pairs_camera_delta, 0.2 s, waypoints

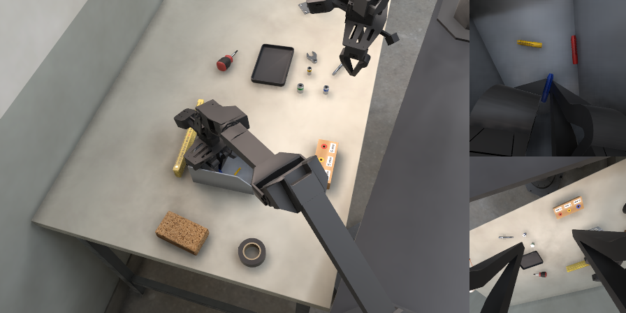R 245 -195 858, 5 51 86, -42 79 -44, 66. L -46 28 1084, 6 61 79, -69 60 -41, 6. Camera 938, -10 -53 -84

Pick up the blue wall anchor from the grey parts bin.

R: position x=-7 y=-3 z=+2 rotation rx=-2.7 ry=-2.7 rz=-4.3 grip=-10 | L: position x=+1 y=-3 z=-8 rotation rx=-0.8 ry=+0.4 rz=+0.0 grip=-6
